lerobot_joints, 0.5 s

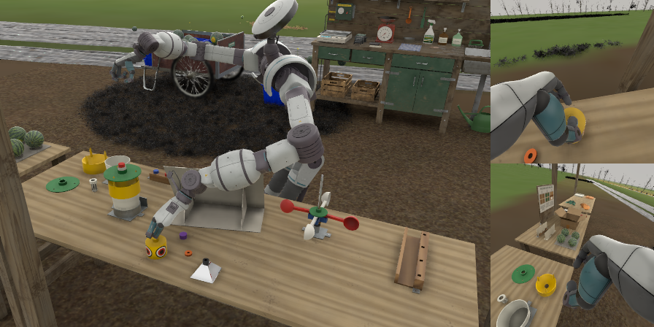R joints 106 49 -73 101 55 -84 92, 829 -216 452, 21 30 -93, 82 -57 0, 20, tips 24 30 133, 25 87 135, 8 54 93. L joints 51 80 -55 96 33 -42 112, 695 639 100, 41 -25 -88, -50 -86 1, 18, tips 24 -31 133, 26 -85 135, 9 -55 93. Torso joints 509. Base. Camera 626 2040 1085, -18 -88 -45, -98 19 1
{"right_j1.pos": 106.3, "right_j2.pos": 48.7, "right_j3.pos": -72.7, "right_j4.pos": 101.3, "right_j5.pos": 55.0, "right_j6.pos": -83.5, "right_j7.pos": 91.8, "right_grip.pos": 17, "right_thumb_x.pos": 24.1, "right_thumb_y.pos": 29.8, "right_thumb_z.pos": 133.1, "right_index_x.pos": 25.2, "right_index_y.pos": 86.6, "right_index_z.pos": 135.2, "right_middle_x.pos": 8.4, "right_middle_y.pos": 54.1, "right_middle_z.pos": 92.7, "left_j1.pos": 51.2, "left_j2.pos": 79.6, "left_j3.pos": -55.1, "left_j4.pos": 95.7, "left_j5.pos": 33.3, "left_j6.pos": -42.1, "left_j7.pos": 112.1, "left_grip.pos": 15, "left_thumb_x.pos": 24.2, "left_thumb_y.pos": -31.4, "left_thumb_z.pos": 133.2, "left_index_x.pos": 25.5, "left_index_y.pos": -84.8, "left_index_z.pos": 135.5, "left_middle_x.pos": 9.0, "left_middle_y.pos": -54.6, "left_middle_z.pos": 93.0, "t1.pos": 509.0, "forward.pos": 0.0, "left.pos": 0.0, "turn_left.pos": 0.0}

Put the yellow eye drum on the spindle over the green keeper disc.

{"right_j1.pos": 106.3, "right_j2.pos": 48.7, "right_j3.pos": -72.6, "right_j4.pos": 101.3, "right_j5.pos": 55.1, "right_j6.pos": -83.5, "right_j7.pos": 91.8, "right_grip.pos": 17, "right_thumb_x.pos": 24.4, "right_thumb_y.pos": 30.0, "right_thumb_z.pos": 133.1, "right_index_x.pos": 25.1, "right_index_y.pos": 86.6, "right_index_z.pos": 135.3, "right_middle_x.pos": 8.4, "right_middle_y.pos": 54.1, "right_middle_z.pos": 92.0, "left_j1.pos": 49.9, "left_j2.pos": 78.2, "left_j3.pos": -55.0, "left_j4.pos": 94.4, "left_j5.pos": 30.8, "left_j6.pos": -41.6, "left_j7.pos": 114.0, "left_grip.pos": 15, "left_thumb_x.pos": 24.1, "left_thumb_y.pos": -30.8, "left_thumb_z.pos": 133.6, "left_index_x.pos": 25.3, "left_index_y.pos": -84.6, "left_index_z.pos": 134.7, "left_middle_x.pos": 9.0, "left_middle_y.pos": -54.6, "left_middle_z.pos": 92.6, "t1.pos": 509.0, "forward.pos": 0.1, "left.pos": -0.2, "turn_left.pos": 0.0}
